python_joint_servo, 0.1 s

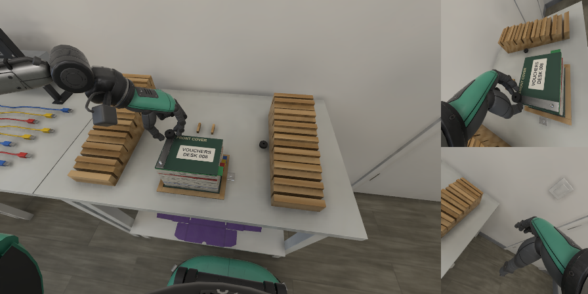R joints 116 105 -84 126 -93 76 -158, 403 -404 258, 1 1 -100, 100 0 1, 96, tips 15 -12 123, 21 106 124, 4 106 125, -13 107 122, -28 104 102. L joints 124 79 -121 129 92 -46 -4, 421 188 124, 0 1 -100, -62 79 1, 28, tips 15 -25 124, 24 -68 125, 6 -68 125, -10 -41 66, -21 -39 60. Torso joints 224. Base. Head 8 45. Camera 142 11 466, 59 10 -80, 14 -99 -2
right.servo_j([2.018, 1.838, -1.464, 2.199, -1.624, 1.320, -2.766])
right.gripper.move(0.096)
right.move_thumb(0.015, -0.012, 0.123)
right.move_index(0.021, 0.106, 0.124)
right.move_middle(0.004, 0.106, 0.125)
right.move_ring(-0.013, 0.107, 0.122)
right.move_little(-0.028, 0.104, 0.102)
left.servo_j([2.166, 1.370, -2.110, 2.248, 1.611, -0.808, -0.068])
left.gripper.move(0.028)
left.move_thumb(0.015, -0.025, 0.124)
left.move_index(0.024, -0.068, 0.125)
left.move_middle(0.006, -0.068, 0.125)
left.move_ring(-0.010, -0.041, 0.066)
left.move_little(-0.021, -0.039, 0.060)
torso.move(0.224)
base.move(0.000, 0.000, 0.000)
head.move(0.139, 0.785)

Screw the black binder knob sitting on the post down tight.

right.servo_j([2.019, 1.838, -1.463, 2.200, -1.623, 1.321, -2.766])
left.servo_j([2.165, 1.377, -2.103, 2.374, 1.211, -0.898, 0.604])
left.move_ring(-0.010, -0.041, 0.065)
head.move(0.140, 0.784)
